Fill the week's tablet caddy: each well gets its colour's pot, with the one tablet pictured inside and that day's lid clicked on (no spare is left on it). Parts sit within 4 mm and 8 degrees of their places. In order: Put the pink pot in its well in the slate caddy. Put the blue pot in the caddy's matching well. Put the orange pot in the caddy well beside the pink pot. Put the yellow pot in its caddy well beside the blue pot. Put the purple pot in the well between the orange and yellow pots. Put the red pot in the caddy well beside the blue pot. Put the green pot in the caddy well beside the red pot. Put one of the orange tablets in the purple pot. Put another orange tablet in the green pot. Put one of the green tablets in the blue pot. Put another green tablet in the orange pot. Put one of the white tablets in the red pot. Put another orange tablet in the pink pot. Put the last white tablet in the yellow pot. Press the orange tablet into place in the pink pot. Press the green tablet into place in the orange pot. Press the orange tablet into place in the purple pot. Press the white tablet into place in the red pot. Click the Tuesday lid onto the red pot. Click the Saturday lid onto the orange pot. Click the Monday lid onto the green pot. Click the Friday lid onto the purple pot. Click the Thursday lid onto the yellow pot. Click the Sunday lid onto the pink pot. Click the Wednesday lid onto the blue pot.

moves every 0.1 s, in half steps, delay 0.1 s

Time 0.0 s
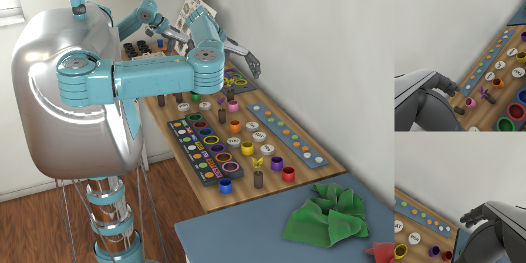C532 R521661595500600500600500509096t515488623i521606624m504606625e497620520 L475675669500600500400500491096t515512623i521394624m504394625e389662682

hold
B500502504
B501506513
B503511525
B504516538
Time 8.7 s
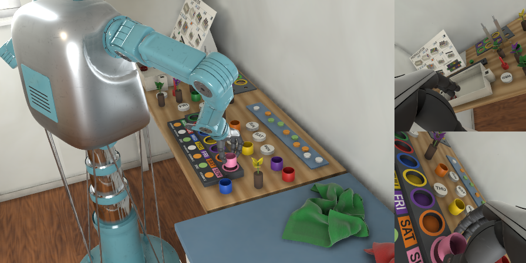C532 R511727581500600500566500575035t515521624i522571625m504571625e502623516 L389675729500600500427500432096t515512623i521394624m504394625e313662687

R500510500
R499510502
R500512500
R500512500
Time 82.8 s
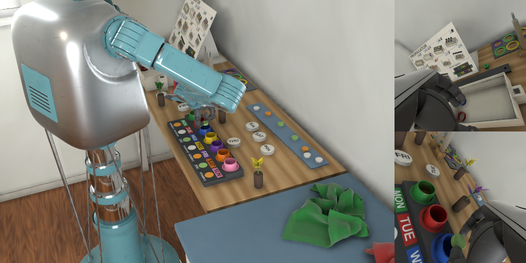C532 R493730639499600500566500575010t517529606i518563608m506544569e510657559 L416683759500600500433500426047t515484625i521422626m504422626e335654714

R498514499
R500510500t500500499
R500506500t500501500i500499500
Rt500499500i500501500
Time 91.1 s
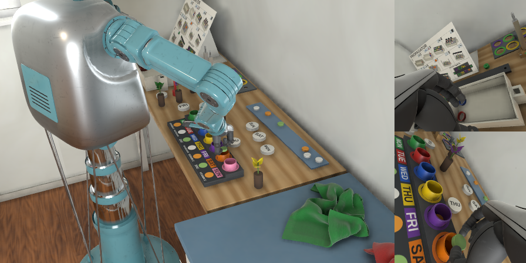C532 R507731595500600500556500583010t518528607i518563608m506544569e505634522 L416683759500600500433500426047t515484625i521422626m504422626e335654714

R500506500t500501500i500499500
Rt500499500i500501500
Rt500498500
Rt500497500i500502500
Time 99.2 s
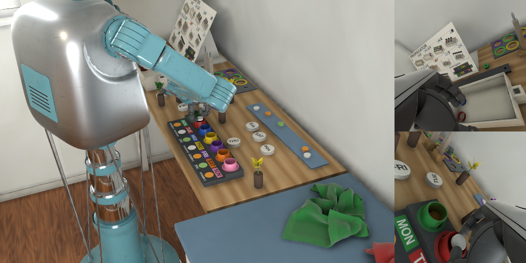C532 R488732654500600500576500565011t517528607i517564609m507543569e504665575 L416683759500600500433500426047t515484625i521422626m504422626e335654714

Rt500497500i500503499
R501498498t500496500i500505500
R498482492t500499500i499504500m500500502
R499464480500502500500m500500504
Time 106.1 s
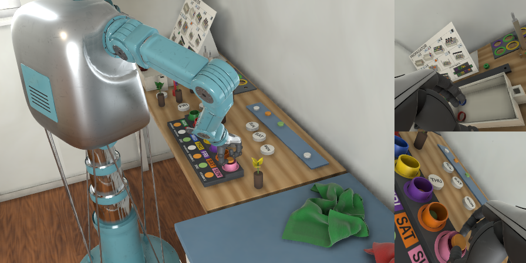C532 R512732580500600500575500566010t517528607i518564608m507543569e502628518 L416683759500600500433500426047t515484625i521422626m504422626e335654714

Rt500497500i500502500
Rt500497500i500503500
R500496500t499497500i499505500m500500502
R504478501500502500500t499499500m500500503
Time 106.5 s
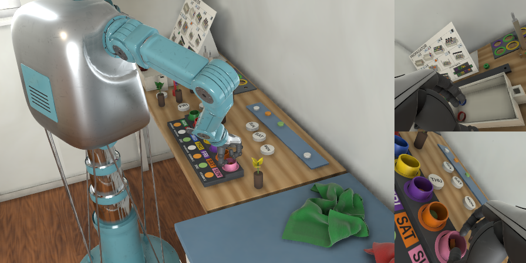C532 R512732580500600500575500566016t517525607i517567608m507543569e502628518 L416683759500600500433500426047t515484625i521422626m504422626e335654714

R513460502500506500500m500500504
R538456509500512500500m500500503
R563462514500520500500t500498499i500502499m500500502
R587472518500524500500m500500502
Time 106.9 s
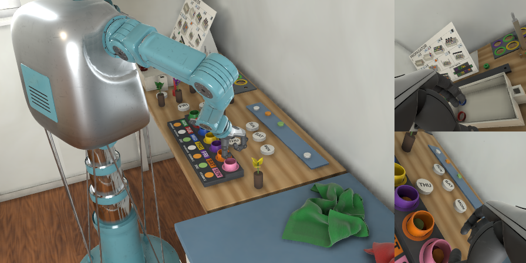C532 R519724581500600500581500559018t516524607i517570608m507543573e502623516 L416683759500600500433500426047t515484625i521422626m504422626e335654714

R600482520500526500500t500498500
R606490522500526500500
R605496523500526500500
R605502523500528500500e524528536
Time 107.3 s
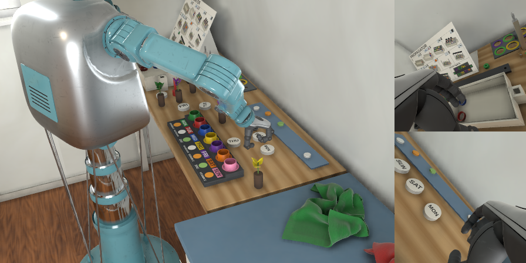C532 R542721586500600500591501542020t517522606i517572607m507543574e505627520 L416683759500600500433500426047t515484625i521422626m504422626e335654714

R605506523500528500500e527530545
R605510523501526498500
R602518521499526497500
R599530519498526499500
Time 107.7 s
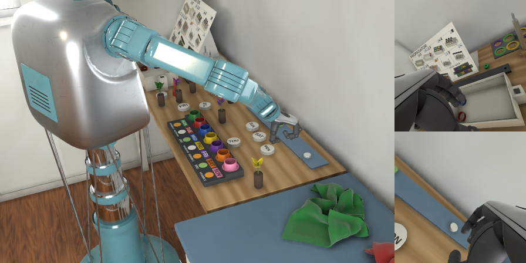C532 R564723591499600500597500523020t517522606i517572607m507543574e511634531 L416683759500600500433500426047t515484625i521422626m504422626e335654714

R591540519500526500500
R566546513501522498500
R538546509499516497500
R516532501
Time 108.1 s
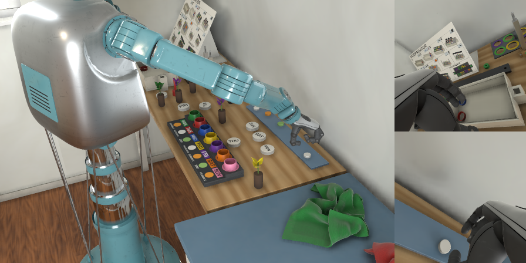C532 R579732594499600500600501508020t517522606i517572607m507543574e514644546 L416683759500600500433500426047t515484625i521422626m504422626e335654714

R504512501498504499500
hold
hold
R500520500
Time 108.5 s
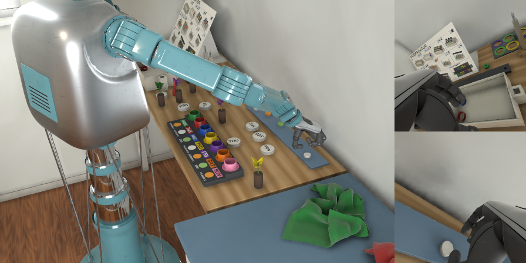C532 R579734594500600500600500506020t517522606i517572607m507543574e514645547 L416683759500600500433500426047t515484625i521422626m504422626e335654714

R500536500
R500540500
R500532500t500503500i500498500
R498522499t501505500i501495500
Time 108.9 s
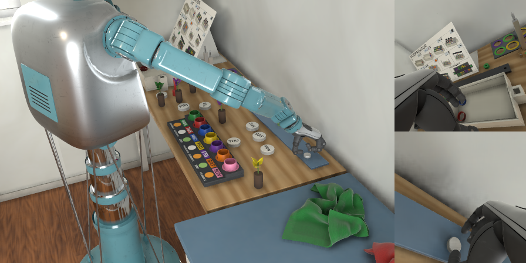C532 R579741594499600500600501506020t517523606i517572607m507543574e513650551 L416683759500600500433500426047t515484625i521422626m504422626e335654714

R500512500e502502508
R500506500i501495500
Ri500495500
Rt500501500
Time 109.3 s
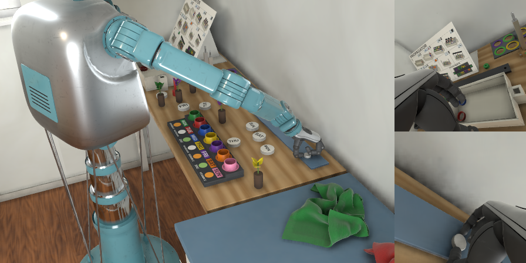C532 R579743594500600500600500506012t518527607i518565607m507543574e513650552 L416683759500600500433500426047t515484625i521422626m504422626e335654714

Rt500502500i500495500
Rt500501500i500500501
Rt500501499i500499499m500500499
Rm500500497
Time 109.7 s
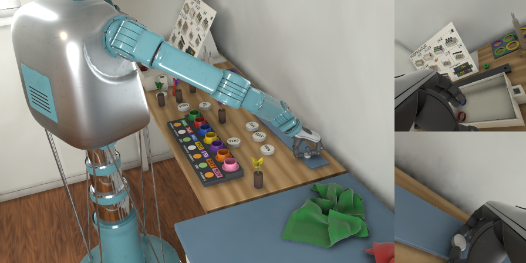C532 R579743594500600500600500506011t517528607i518564608m507543574e513650552 L416683759500600500433500426047t515484625i521422626m504422626e335654714

R500496500t500502499i500497499
R496474502500498500500m500500497
R487450505501496498500m500500497
R464438514501494498500
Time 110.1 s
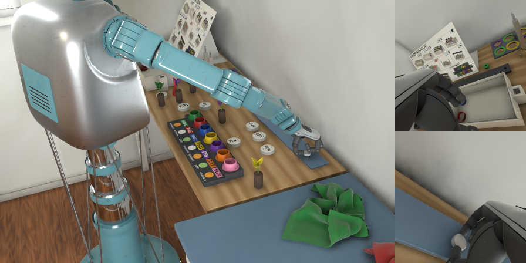C532 R578738594500600500600500507010t518529607i518564608m507543571e513647548 L416683759500600500433500426047t515484625i521422626m504422626e335654714

R438438523502494501500m500500498
R416448530501492503500
R401460535499490502500
R396470538500490500500
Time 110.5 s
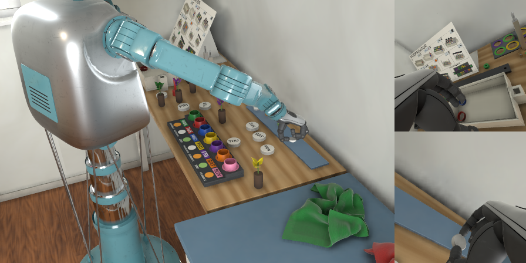C532 R562726600500600500599500513010t518529607i518564608m507543569e512641539 L416683759500600500433500426047t515484625i521422626m504422626e335654714

R395478537500492500500e498494492
R394484539499492502500e501500503
R394488539499490502500
R391496539501490503500
